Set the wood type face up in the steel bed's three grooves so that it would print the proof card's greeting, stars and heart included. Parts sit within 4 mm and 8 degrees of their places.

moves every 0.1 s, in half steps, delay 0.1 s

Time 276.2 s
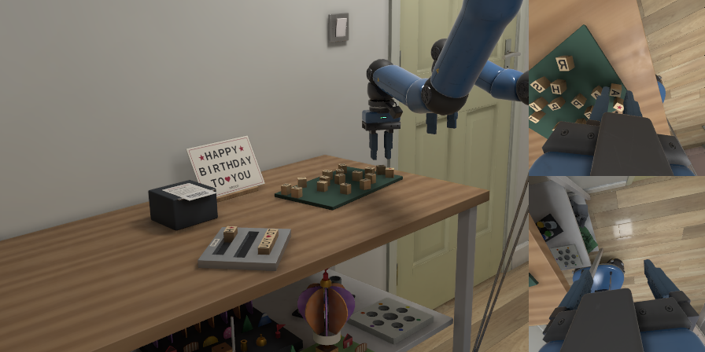C516 R630603729500600500574500567094e673563664 L577612685500600500599500511028e600556608

hold
hold
L498516499
L498530499
L501530498
L500524500
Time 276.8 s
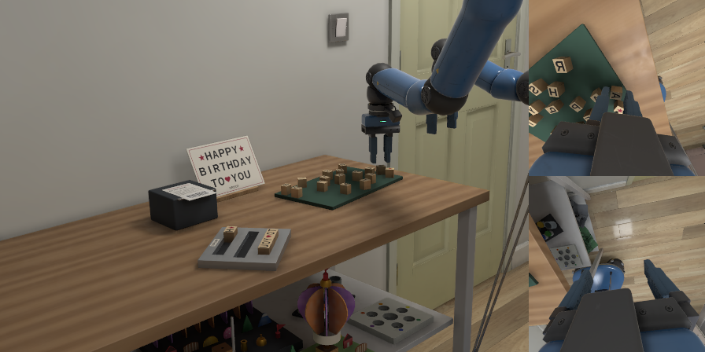C516 R630603729500600500574500567094e673563664 L577615685500600500599500511028e600556608

L500516500
L500508500500498500472
hold
L500500500
hold
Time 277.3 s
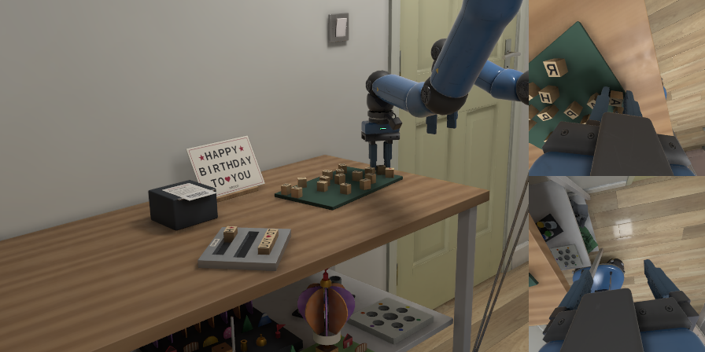C516 R630603729500600500574500567094e673563664 L577619685500600500599500512028e600556608

hold
hold
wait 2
L501498498
L501486498
L500472500
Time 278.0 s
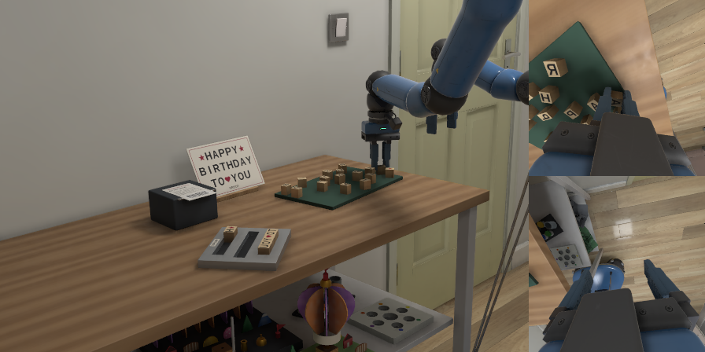C516 R630603729500600500574500567094e673563664 L577619685500600500599500512021e600556608

L500462500
L498458495500498500500
L477466470500480500500
L453476442500460500500
L436484420500448500500
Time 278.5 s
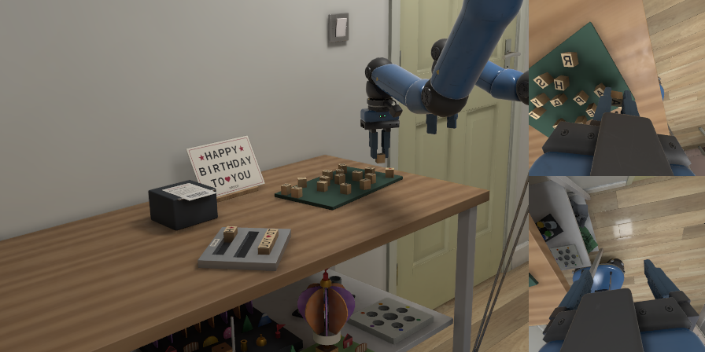C516 R630604729500600500574500567094e673563664 L575610682500600500598500518021e599557606

L427488409500440500500
L425492404500438500500
L424496406498438499500
L424498406498438499500
L424500406498436499500
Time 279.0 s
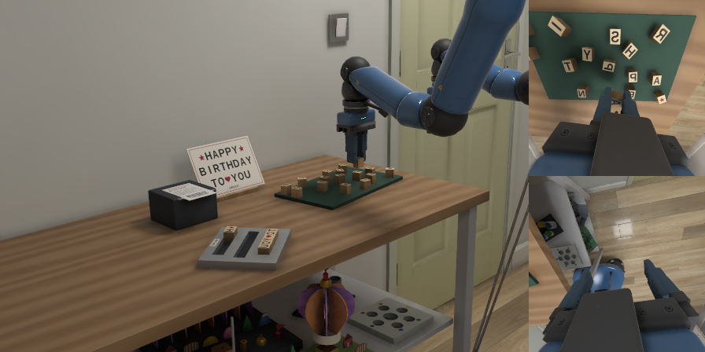C516 R630603729500600500574500567094e673563664 L558607660500600501578499563021e595565590

L424500406499438502500
L422500405499438502500
L424500406498438499500
L424500406498438499500
L424500406499438502500
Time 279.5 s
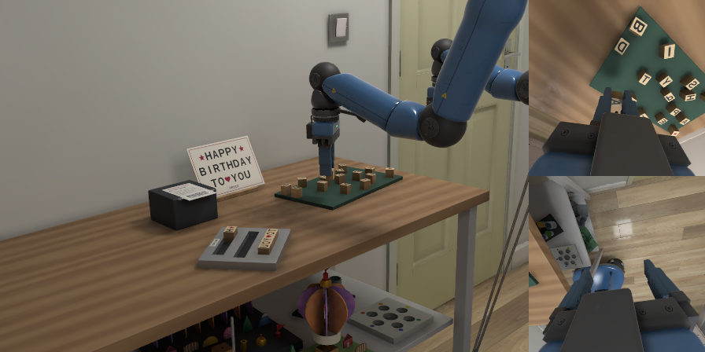C516 R630603729500600500574500567094e673563664 L534607632501600501522499597021e591567579

L424500406499438502500
L424498406499438502500
L424498406499438502500
L424500407498438499500
L422500407498438499500
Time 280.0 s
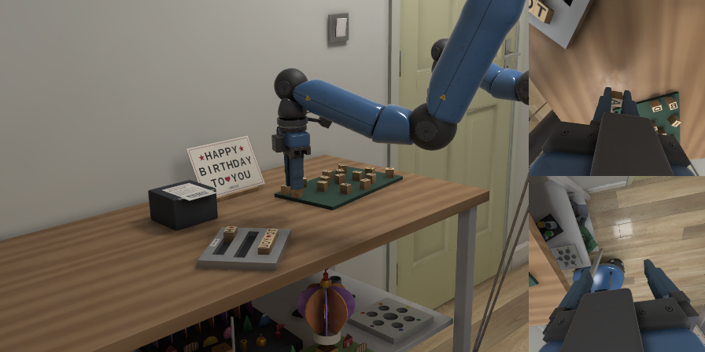C516 R630603729500600500574500567094e673563664 L513607605500600501463499593021e584566572

L422500405499438502500
L424504406499438502500
L424508407499438502500
L425510408499440502500
L435514418500446500500
